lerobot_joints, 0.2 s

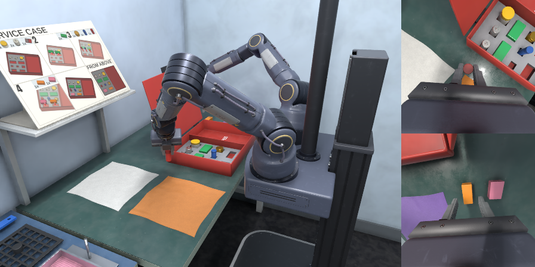R joints 33 50 21 69 -40 62 -87, 557 -406 69, 0 1 -100, 100 -6 0, 49. L joints 36 40 40 113 -44 26 -29, 479 148 102, 26 -41 -87, -86 -52 -1, 23. Torso joints 485. Base. Camera -101 1014 657, 41 -81 -42, -90 -44 -3
{"right_j1.pos": 32.5, "right_j2.pos": 50.5, "right_j3.pos": 21.3, "right_j4.pos": 68.7, "right_j5.pos": -40.1, "right_j6.pos": 62.0, "right_j7.pos": -87.1, "right_grip.pos": 44, "left_j1.pos": 35.9, "left_j2.pos": 40.1, "left_j3.pos": 40.0, "left_j4.pos": 112.5, "left_j5.pos": -44.2, "left_j6.pos": 26.0, "left_j7.pos": -29.3, "left_grip.pos": 21, "t1.pos": 484.8, "forward.pos": 0.0, "left.pos": 0.0, "turn_left.pos": 0.0}

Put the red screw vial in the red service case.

{"right_j1.pos": 32.6, "right_j2.pos": 50.6, "right_j3.pos": 21.2, "right_j4.pos": 68.8, "right_j5.pos": -40.2, "right_j6.pos": 61.9, "right_j7.pos": -87.1, "right_grip.pos": 44, "left_j1.pos": 41.1, "left_j2.pos": 39.3, "left_j3.pos": 47.3, "left_j4.pos": 117.4, "left_j5.pos": -43.5, "left_j6.pos": 29.6, "left_j7.pos": -36.0, "left_grip.pos": 18, "t1.pos": 485.9, "forward.pos": 0.0, "left.pos": -0.2, "turn_left.pos": 0.0}
